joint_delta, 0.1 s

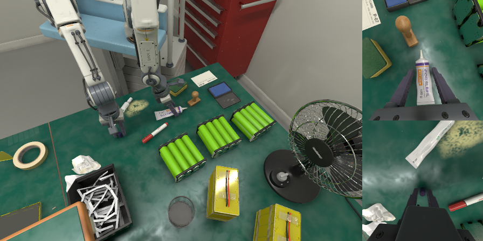R joints -47 65 69 0 47 -163, 658 212 775, 0 0 -100, -50 87 0, 24. L joints 30 44 140 -99 21 12, 465 391 774, -19 30 -93, 85 53 0, 49. Torso joints 684. Camera 971 535 1456, -55 -12 -83, -27 96 4

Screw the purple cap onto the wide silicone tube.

R500501503500496500495 L507518495461503535495
